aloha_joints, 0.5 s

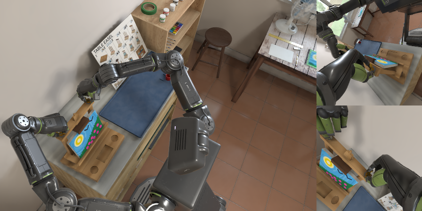R joints 122 28 -98 88 94 -69 46, 545 -53 345, -1 5 -100, 95 31 0, 1, tips 13 36 123, 16 60 125, 7 44 66, -10 40 58, -21 41 53. L joints 108 27 -81 53 131 -102 -86, 535 137 349, 17 -10 -98, 53 85 1, 3, tips 16 -33 124, 16 -58 125, 7 -44 68, -10 -40 60, -21 -40 54. Torso joints 421. Base. Camera 49 358 1276, 19 -51 -84, -87 -49 10
[1.882, 0.466, -1.420, 0.918, 2.288, -1.773, -1.504, 0.04, 0.016, -0.033, 0.124, 0.016, -0.058, 0.125, 0.007, -0.044, 0.068, -0.010, -0.040, 0.060, -0.021, -0.040, 0.054, 2.122, 0.486, -1.706, 1.532, 1.637, -1.206, 0.797, 0.02, 0.013, 0.036, 0.123, 0.016, 0.060, 0.125, 0.007, 0.044, 0.066, -0.010, 0.040, 0.058, -0.021, 0.041, 0.053, 0.421, 0.000, 0.000, 0.000]

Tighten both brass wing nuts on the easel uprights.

[1.882, 0.466, -1.421, 0.918, 2.288, -1.772, -1.505, 0.00, 0.016, -0.044, 0.120, 0.018, -0.047, 0.121, 0.007, -0.044, 0.063, -0.010, -0.041, 0.057, -0.021, -0.042, 0.051, 2.247, 0.240, -1.870, 1.470, 1.562, -1.581, 1.953, 0.00, 0.018, 0.047, 0.120, 0.018, 0.049, 0.122, 0.007, 0.045, 0.062, -0.011, 0.042, 0.056, -0.021, 0.042, 0.051, 0.422, 0.000, 0.000, 0.000]
